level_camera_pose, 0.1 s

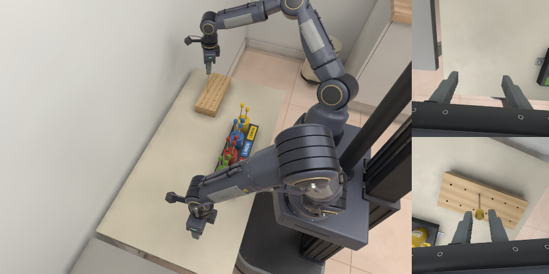R 28 840 999, 0 100 0, -7 0 100, 25. L 2 876 311, 0 100 0, 35 0 94, 70. Base. Camera 1023, 2 80 60, 100 -2 0
R507710500500600500493500600025 L500719328500600500535500594070 B500500500

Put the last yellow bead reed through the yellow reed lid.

R507714500500600500493500600025
